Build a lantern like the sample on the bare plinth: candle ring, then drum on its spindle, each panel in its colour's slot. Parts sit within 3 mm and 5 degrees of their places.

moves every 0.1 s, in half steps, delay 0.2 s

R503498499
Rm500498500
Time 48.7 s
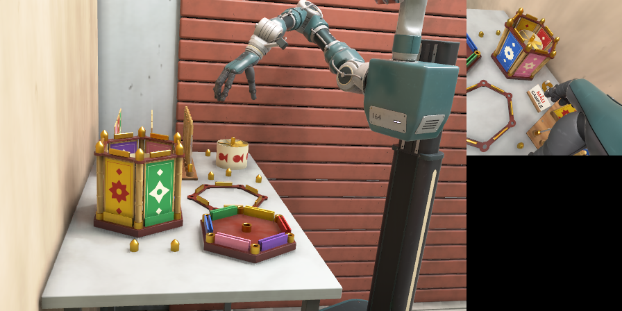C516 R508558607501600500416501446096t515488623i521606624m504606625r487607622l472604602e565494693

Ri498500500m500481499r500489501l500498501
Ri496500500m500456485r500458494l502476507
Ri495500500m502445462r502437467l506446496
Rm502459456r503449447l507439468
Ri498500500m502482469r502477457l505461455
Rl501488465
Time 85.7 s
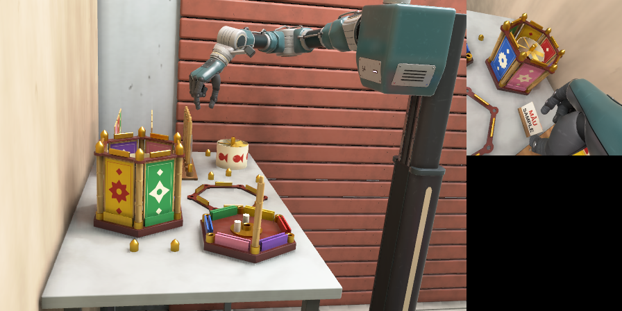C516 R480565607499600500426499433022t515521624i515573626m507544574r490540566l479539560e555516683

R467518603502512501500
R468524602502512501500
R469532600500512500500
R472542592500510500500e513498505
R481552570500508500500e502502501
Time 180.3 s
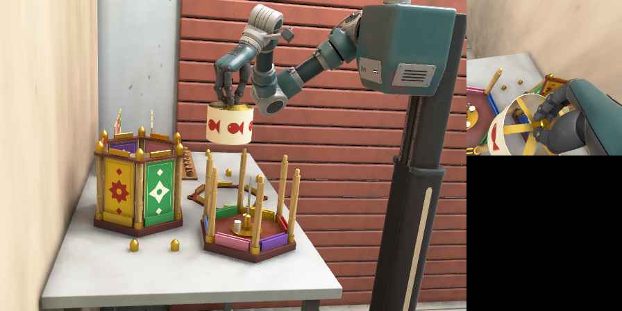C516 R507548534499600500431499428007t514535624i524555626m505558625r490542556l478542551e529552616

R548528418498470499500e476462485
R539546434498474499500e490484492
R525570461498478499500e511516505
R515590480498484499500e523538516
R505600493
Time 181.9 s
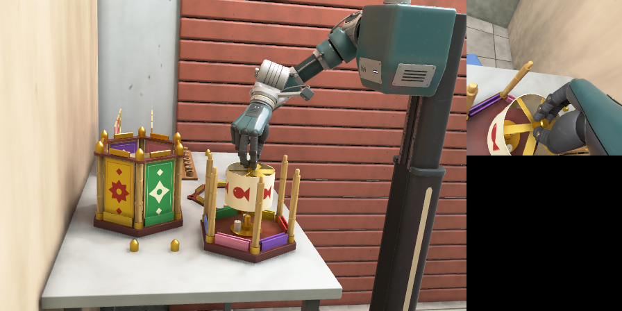C516 R518582515499600498454498411007t514535624i524555626m505558625r490542556l478542551e532557617

R503512499
R504512500
R503512499
R501510498
R501510498
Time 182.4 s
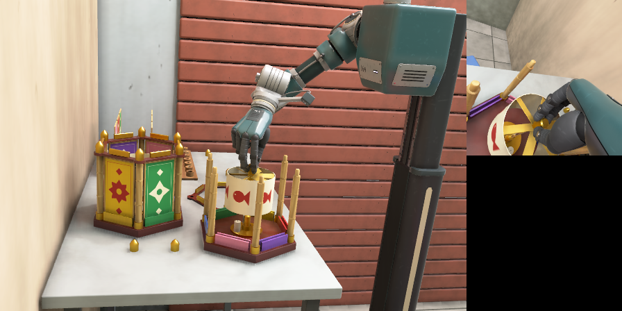C516 R519585515498600496454496411007t514535624i524555626m505558625r490542556l478542551e534559619

R503510499
R503512499
R503512499
R503510499
R503500499
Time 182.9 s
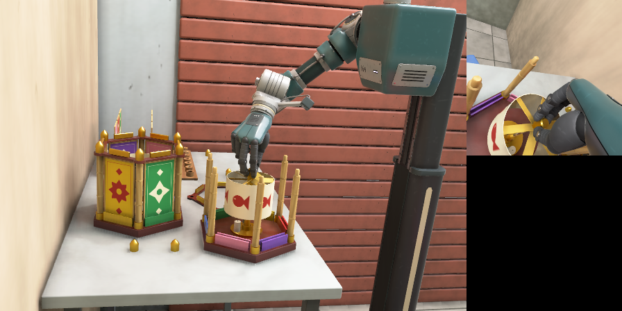C516 R518587515498600496454496411007t514535624i524555626m505558625r490542556l478542551e535559619

R503498499
hold
hold
hold
hold
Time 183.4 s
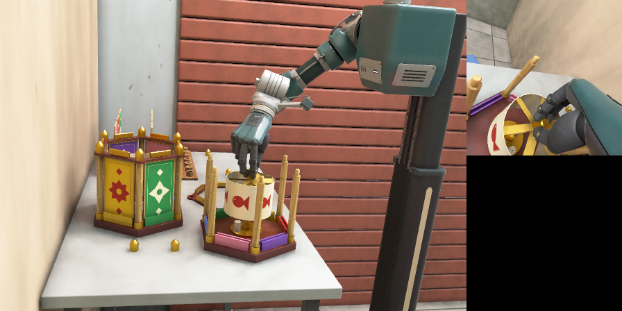C516 R519587515498600496454496411007t515535624i523555626m505558625r490542556l478542551e535559619

Rt501508498i499495499m500496499
R503498499t500501500i500499500m500499500
Rt500499500i500501500m500501500
R503496499t500499500i500502500m500501500
Rt500499499i500502499m500502499
R501492498t500498500i500503500m500503500
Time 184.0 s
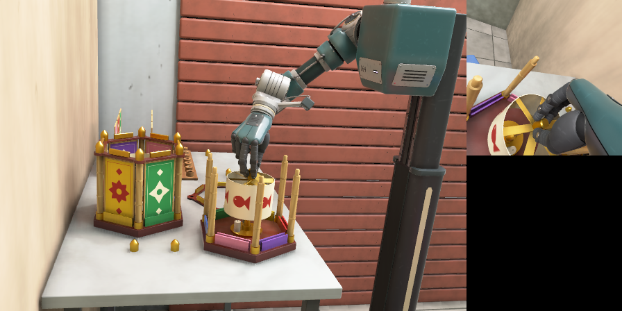C516 R519587515498600496454496411010t514532625i524556626m505559626r490542556l478542551e535559619

R501468498t501493500i500510500m500508500r500499502l500499502
R500442500i500510500r500499504l500499503
R491430511500504500500t501496500m501504500l501497504
R480434526500510500500t500499500r500499506l501499505
R463444552500514500500
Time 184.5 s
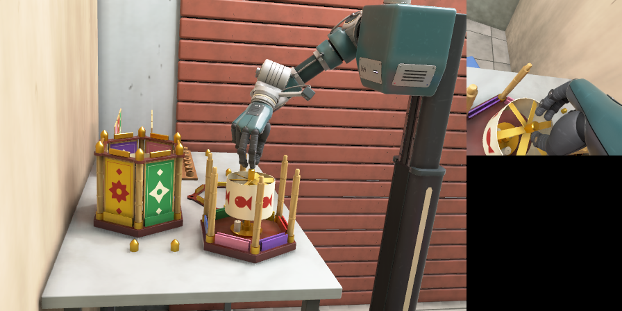C516 R518577516498600496453496412026t515526624i524566626m506567625r490541559l478540554e532556618

R449456574499516502500r500499504l500500503
R439470587499518502500
R439480589500520500500r500500502l500500502
R439488589500522500500
R437492588500522500500
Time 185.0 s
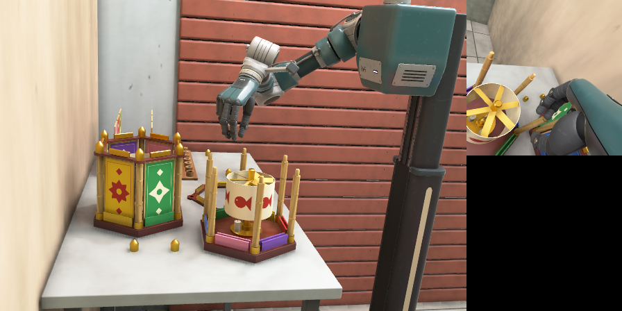C516 R503567536497600496439495421026t515526624i524567626m506567625r490540565l478539559e531551632

R436496590499522502500
R436498590501522503500e518478566
R436502590501524503500
R436502590500524500500
R436504590500524500500
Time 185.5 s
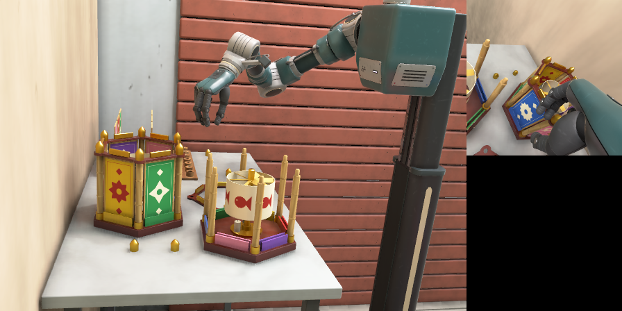C516 R487566557495600496426494433026t515526624i524567626m506567625r490540566l478539559e535546649

R437502588499524502500
R437504588501524503500
R435504588501524503500
R435506588499522502500
R436508590499522502500
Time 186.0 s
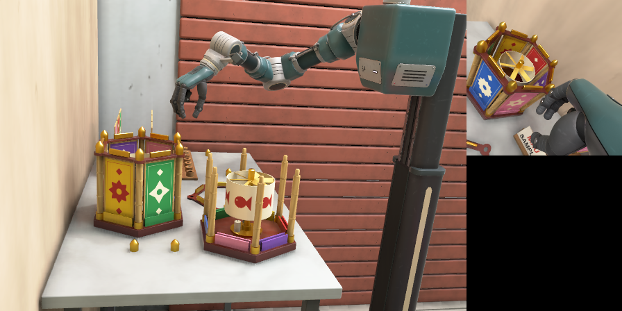C516 R470567580494600497414493450026t515526624i524567626m506567625r490540566l478539559e540543659

R436510590499522502500
R437512588501522503500
R438518587501522503500
R438522587501522503500e500490506
R441534584500520500500
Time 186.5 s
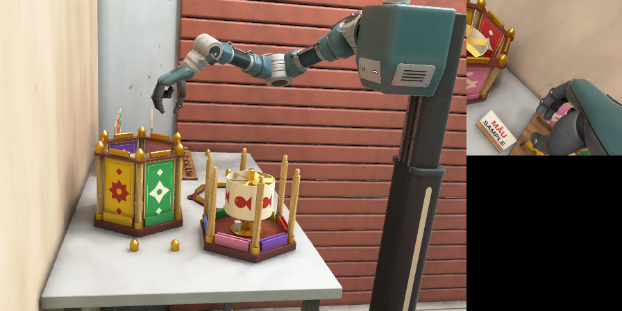C516 R452571603493600498406492467026t515526624i524567626m506567625r490540566l478539559e542540664

R446542577499518502500
R462554555499514502500
R477556534501510503500
R492538514502506501500
R499514502
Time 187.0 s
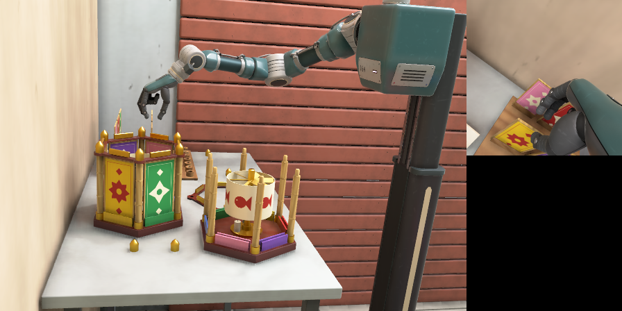C516 R439584621492600498402492482026t515526624i524567626m506567625r490540566l478539559e542541663

hold
hold
hold
R503510499t500503500i500497500m500497500
R503522499t500505500i500494500m500495500
R503530499t500505500m500495500
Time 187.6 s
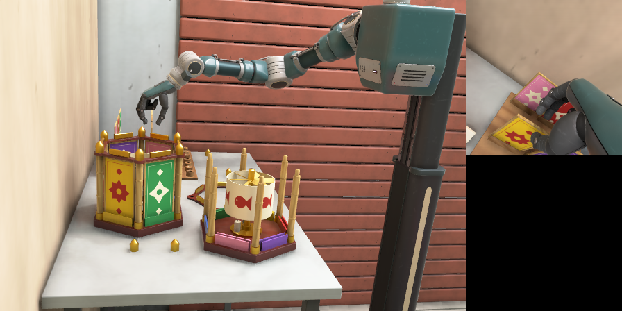C516 R439585621492600499402492482026t515526624i524567626m506567625r490540566l478539559e542542662

R503528497t500505500i500494500m500495500
R503520499t500504500i500494500m500495500
R503512499t500504500i500494500m500495500
R503504499t500505500i500494500m500495500
R503502497t500505500i500494500m500495500
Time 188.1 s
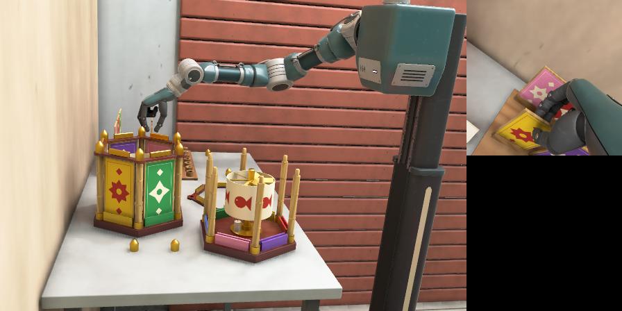C516 R439592621492600499402492482009t515534624i524557626m506558626r490540566l478539559e543544661

Rt500505500i500495500m500494500
Rt500502500i499497499m500497500
R503496499t501506498i499496498m500498498
R503494499t501512495i498494497m499497497r500500497l501500498
R503488499t502515494i498492497m499495497
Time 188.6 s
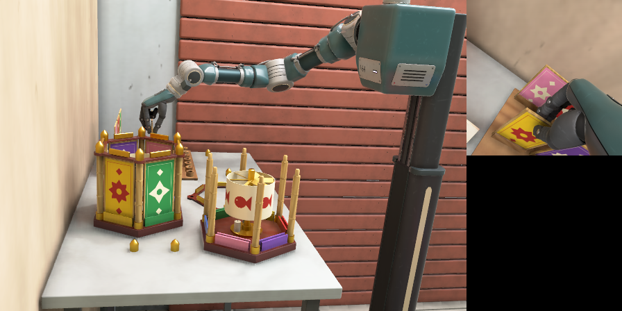C516 R439592621492600499402492482001t515537625i524553626m507553626r490540566l478539559e543545661

R503482497r500500497l501500497
R503466499m500494497r500500497
R503448497l500500498
R510432491501496503500r500500497l500500498
R524428480499490502500
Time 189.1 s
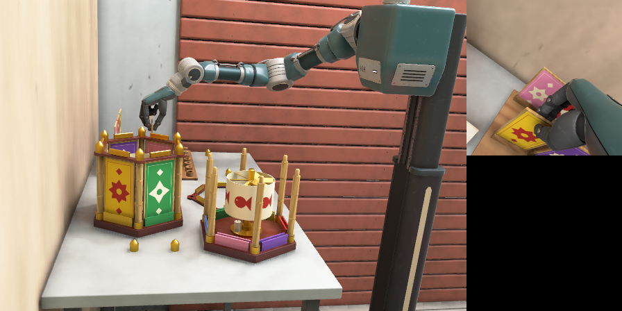C516 R439587621492600499402492482000t515539624i524553626m506553625r491540562l479540556e542543662

R549436462499484502500i498492497r500500497l500501498
R568446446499480502500
R584462434499476502500r499501498l500501498e524488530
R590474430499474502500e525490528
R594486427499474502500e525496523
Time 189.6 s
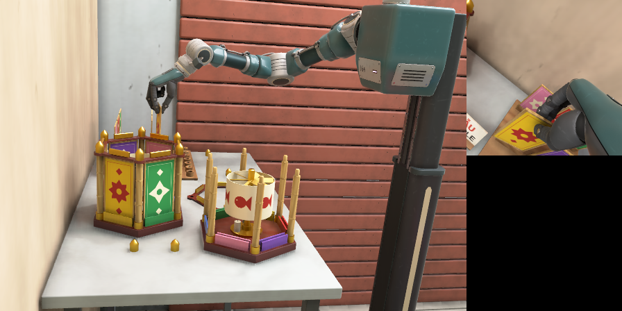C516 R450572613490599497405490471000t515538624i524552626m507553625r491540558l479540553e546539668

R593494424499472502500r500501499l500501498e521498517
R593498424499472502500e519502512
R592500426499470502500
R594502427499470502500r500502499
R594502427499470502500
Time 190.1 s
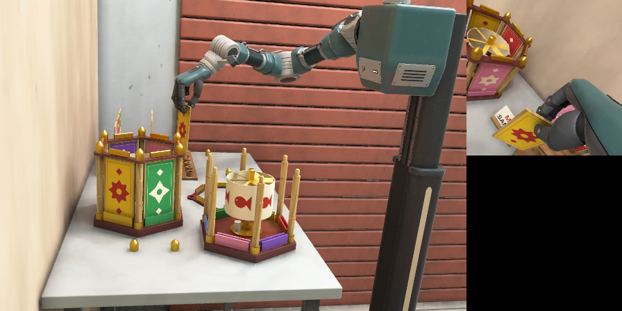C516 R473569595488599495415487450000t515538624i524552626m507553625r490541557l478542551e552539673

R593500424499470502500
R593500424499470502500
R593502424499470502500
R592504426499470502500
R590506425499472502500
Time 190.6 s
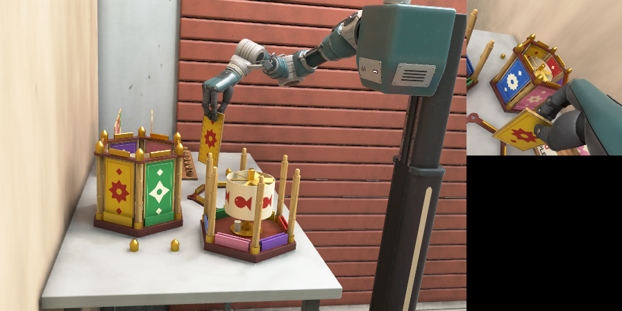C516 R499569575488599491433485427000t515538624i524552626m507553625r490543556l478542551e553543671

R588506424501472503500
R589510422501474503500
R587514422499474502500
R581524421499476502500
R571532424499478502500
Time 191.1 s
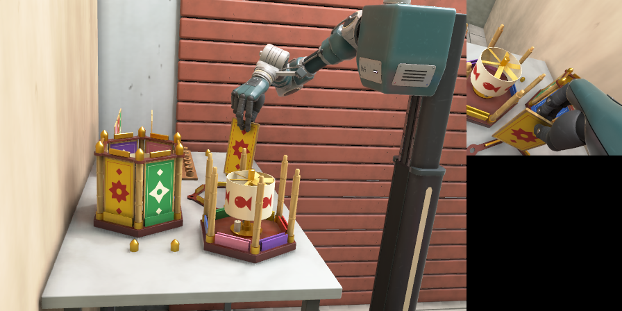C516 R521571556488598488453483413000t515538624i524552626m507553625r490543556l478542551e550552661

R549538436499484502500
R528538453500488500500
R511524474
hold
hold
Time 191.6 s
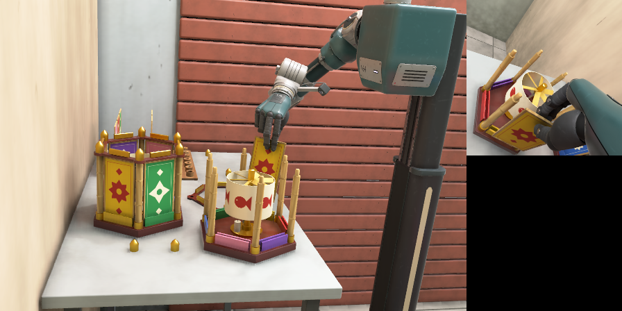C516 R532579542489598486465483408000t515538624i524552626m507553625r490543556l478542551e549561650

R503500499
hold
R500500494
R499502491497502501500
R498502488497504501500
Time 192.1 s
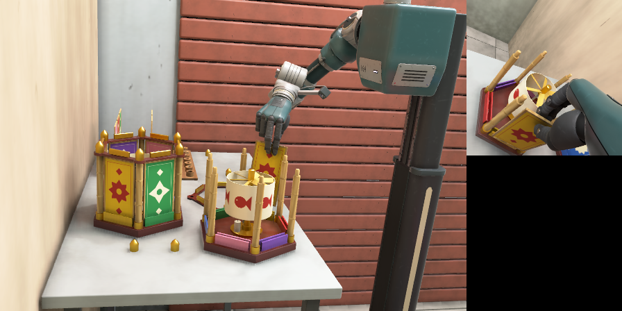C516 R532579541489598486465483408000t515538624i524552626m507553625r490543556l478542551e549561649

R498502488498504499500
R498500488498504499500
R498500488
R499504491500502500500
R500510494
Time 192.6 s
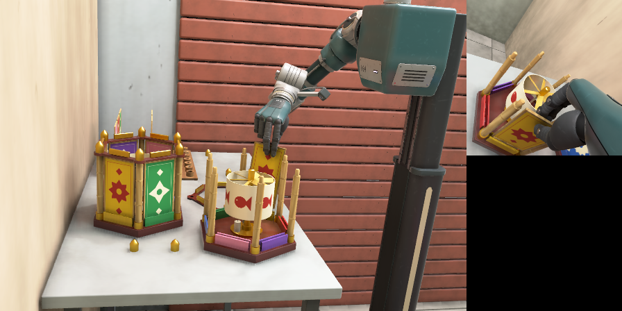C516 R531580539489598484462481410000t515538624i524552626m507553625r490543556l478542551e550563647

R502512496
R502512496503500499500
R502510496
R502510496
R500510496501500498500m499495498
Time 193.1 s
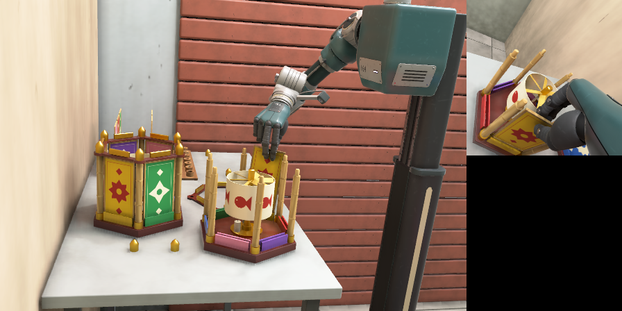C516 R531583538490598486461483409000t515538624i524552626m507553625r490543556l478542551e550564646

R500508496502500496500
R499506493500500494500
R497504492503500493500
R493504491505500493500
R492506492504500495500
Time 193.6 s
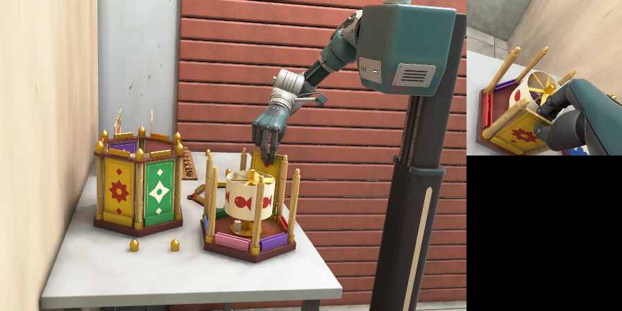C516 R530585537493599487461485409000t515538624i524552626m506553625r490543556l478542551e549564645

R496508494503500497500
R497510497503500497500
R498510495
R497512497
R499510497
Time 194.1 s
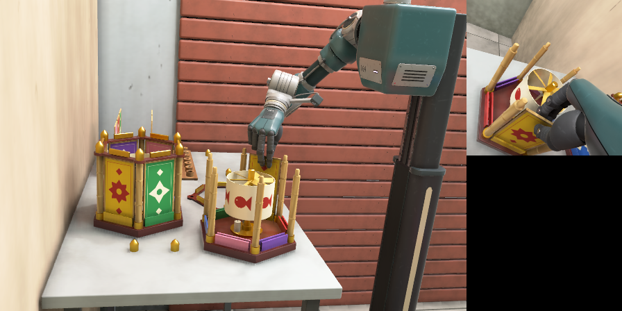C516 R528587536497599490460489409000t515538624i524552626m506553625r490543556l478542551e548564642

hold
R503502499
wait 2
Rt501509498i498494498m500497499
R503500499t500502500i500499500m500499500
Rt500499500i500501500m500501500
R503500499i500501500m500501500
R503498499t500498500i500503500m500502500
R503492499t500498500m500503500
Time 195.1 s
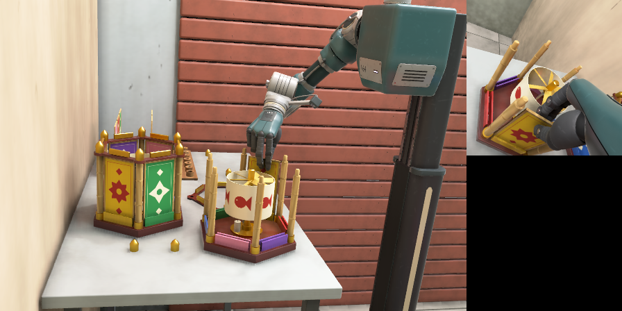C516 R528588536497599490460489409002t515537624i524553626m506554626r490543556l478542551e548564643

R501468498t500493500i500509500m500507500r500499502l500499501
R501442498t500489500i500512499m500511500r500497503l501498505
R502416496t500492500i500511500r500499505l500499504e457470484
R503410497i500506500r500499503l501498504
R503438499r500501505l500499504
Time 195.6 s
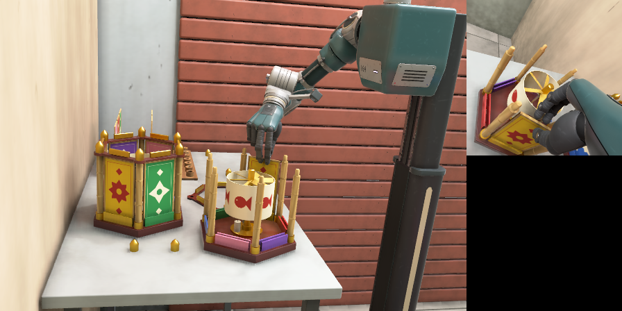C516 R528578536497599490460489409023t515527624i524565626m506565626r490541559l478540554e543561641

R503476499l501499504
hold
Rr500500502
Rl500500501
Rr500499501
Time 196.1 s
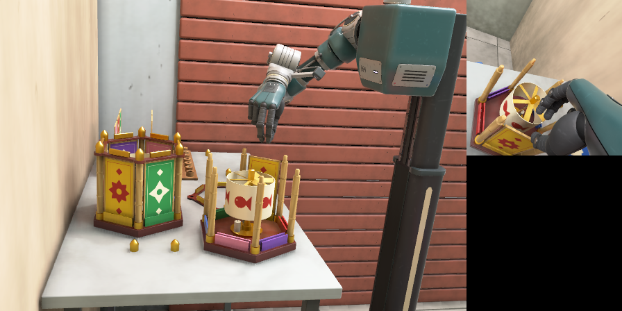C516 R528570536497599490460489409026t515526624i524567626m506567626r490541565l479539560e539558639

hold
Rr500499501
R503500497
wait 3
R503500499 B503500500
B512500500
B525500500
B537500500
R494504498501500498500 B545501500
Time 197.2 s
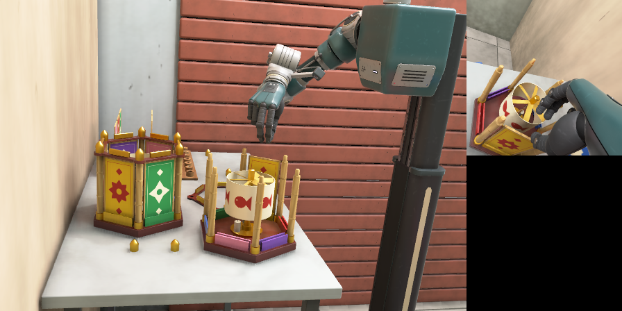C516 R525570536496599490460489409026t515526624i524567626m506567626r490540566l479539560e535558638

B547501500
R501500498 B544500500
B536500500
B526500499
B512500499
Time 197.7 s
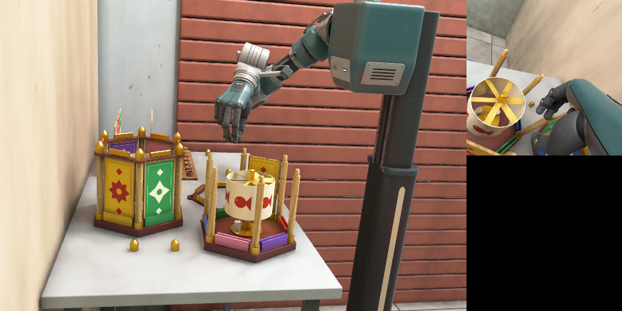C516 R503570532497599490460490409026t515526624i524567626m506567626r490540566l479539560e513558634

hold
hold
hold
hold
hold
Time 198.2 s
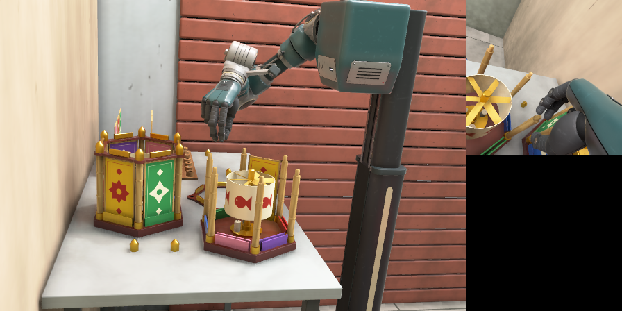C516 R500570532497599490460490409026t515526624i524567626m506567626r490540566l479539560e511558634

hold
hold
hold
hold
hold
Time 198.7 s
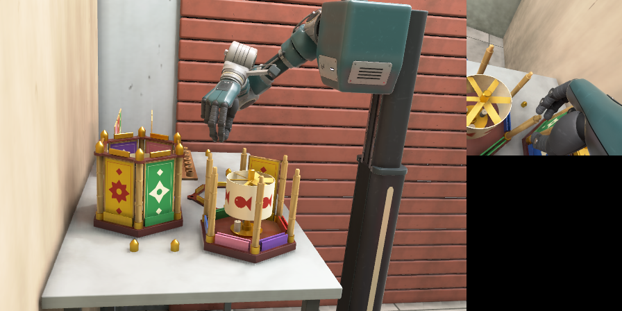C516 R499570531497599490460490409026t515526624i524567626m506567626r490540566l479539560e510558634

R496474509500504500500
R488450523500510500500
R475444550500514500500
R463456573502516501500
R452472593502518501500
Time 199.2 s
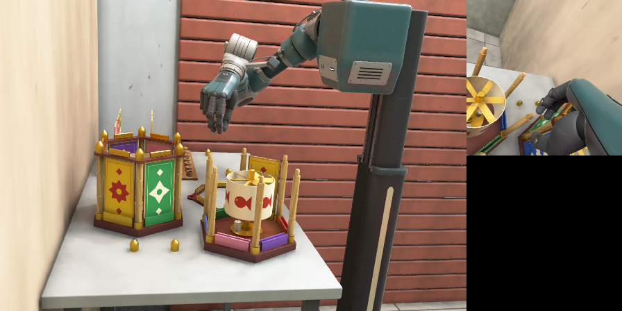C516 R496563536497599490455489411026t515526624i524567626m506567626r490540566l479539560e508554637

R448484598500520500500
R447498599501522498500
R448504598503524499500
R448508598502524501500
R448508598502526501500
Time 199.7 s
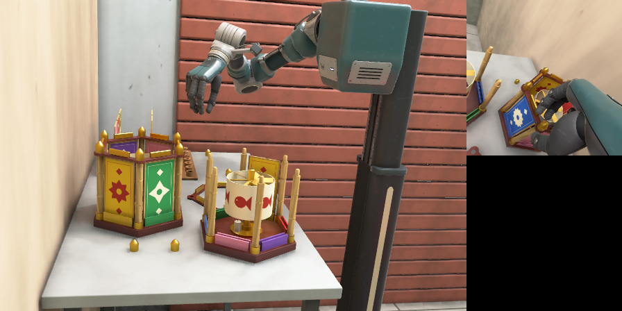C516 R482559561496600491440490421026t515526624i524567626m506567626r490540566l479539560e517546659

R450510598502526501500
R448510598502526501500
R448512598502526501500
R448510598500526500500
R448512598500526500500
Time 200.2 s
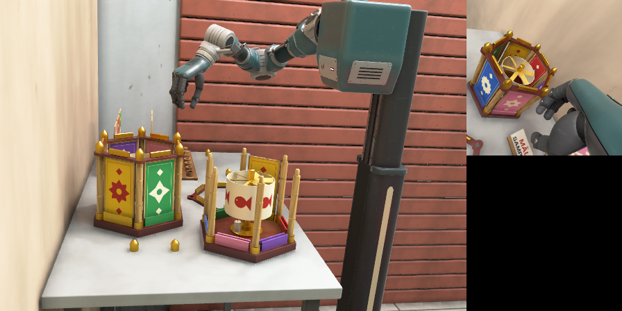C516 R468562587494600494423491436026t515526624i524567626m506567626r490540566l479539560e530536675

R448512598502526501500
R448514598502526501500
R448516598502524501500
R448518598502524501500
R448522598502524501500
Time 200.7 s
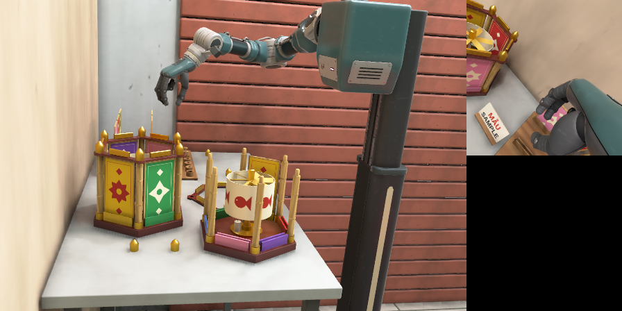C516 R453566615493600496410492457026t515526624i524567626m506567626r490540566l479539560e539526682

R449526596502524501500
R452530595502522501500
R453538591502520501500
R456548584502520501500
R467558562502518501500
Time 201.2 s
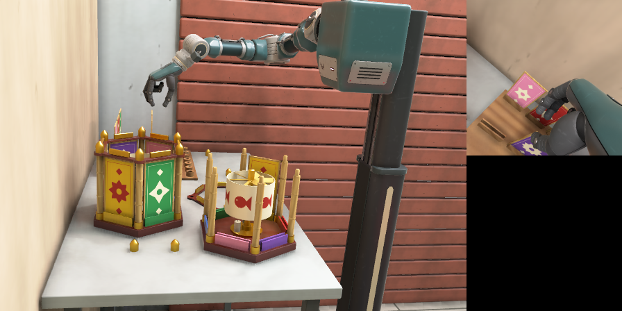C516 R440574637493600498404492474026t515526624i524567626m506567626r490540566l479539560e541525683

R479558539502514501500
R493540517
hold
R503500499
hold
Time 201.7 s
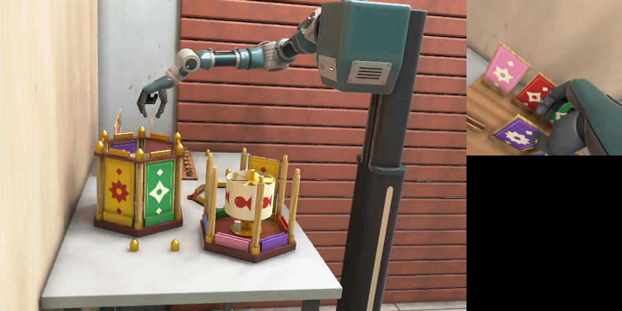C516 R435585647492600499402492483026t515526624i524567626m506567626r490540566l479539560e540530681

Rt500503500i500495500m500497500
R501510498t500505500i500493500m500494500
R501520498499500502500t500505500i500493500
R503528497t500505500i500493499m500494499
R503526497t500504500i500493499m500494499
R503522497t500504500i500494500m500495500
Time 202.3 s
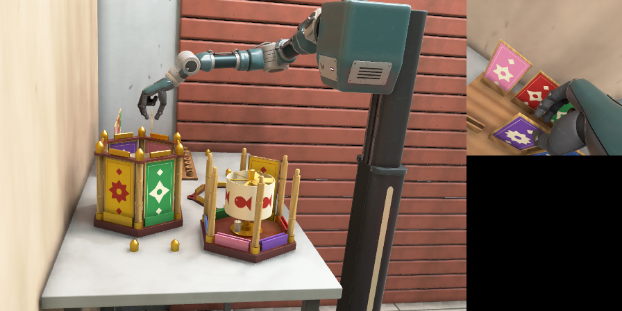C516 R434588647492600499402492483015t515531624i524560626m506561626r490540566l479539560e540532681

R501514498t500504500i499495500m500496500
Rt500505500i499495500m500496500
R503500499t500505500m500495500
Rt500501499i500498499m500500499
Rt501506498i499496498m500499499r500500499l500500499
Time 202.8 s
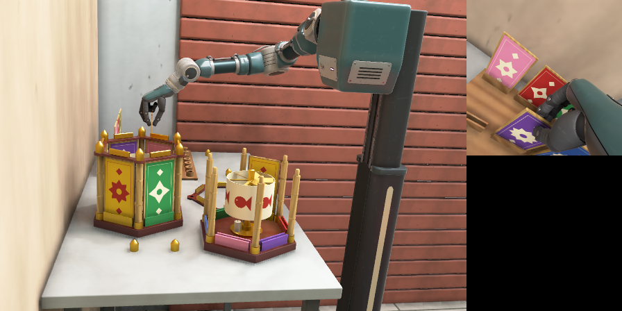C516 R434592647492600499402491483002t515536625i524553626m506554625r490540566l479539560e540534680

R503496499t501512495i498494497m499497497r500500497l501500497
R503494499t502515495i498493497m499495498
R503488497t501513495r500500497l501501497
R503482497i498492497m500495498r500500497l501500497
R501464498
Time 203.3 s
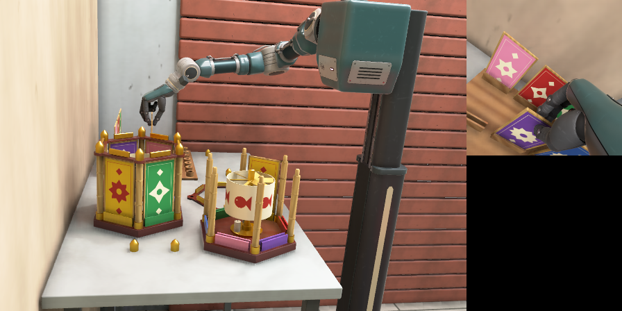C516 R435592647492600499402492483000t515538624i523552625m506553624r490540563l479539557e540533680

R502448496r500500497l500500498
R507432483500494500500
R513426469500488500500r499500497l500501498
R520424443500484500500
R529432421501480498500
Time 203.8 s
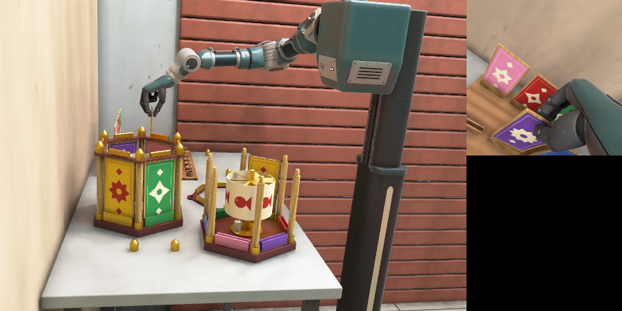C516 R435580646491600499402491480000t515538624i523552625m506553624r491540559l479539554e540528682

R536440404501478498500r500501499l500501499
R540450400502476501500
R544458399502474501500e485500494
R547460398502474501500r500501499l500501499
R550462397500474500500
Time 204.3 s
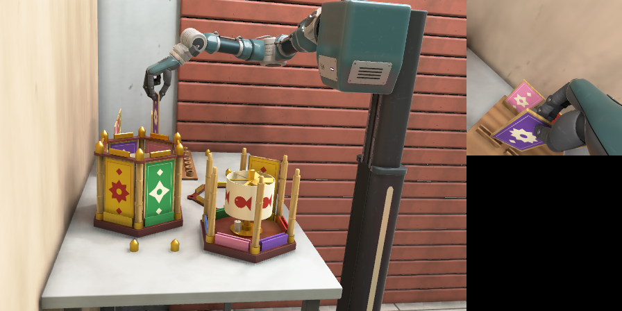C516 R443564625491600498408491463000t515538624i523552625m506553624r490541557l479541552e537527681

R553464399500472500500
R556466402501472498500r500502499
R560466404503472499500
R564466405500470500500
R565464408500470500500
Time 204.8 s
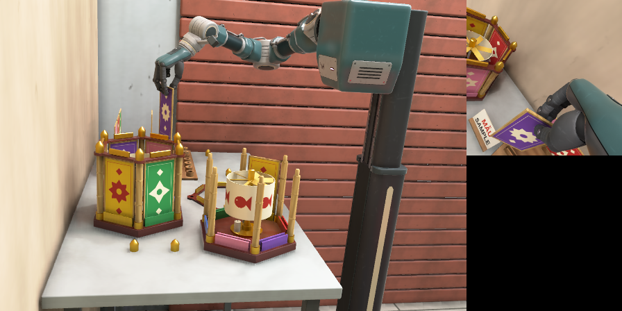C516 R456555600492600498419492442000t515538624i523552625m506553624r490543556l478542551e529531676

R568466409500470500500
R570466410502470501500
R574466412503470499500
R574466412503468499500
R575468414502468501500
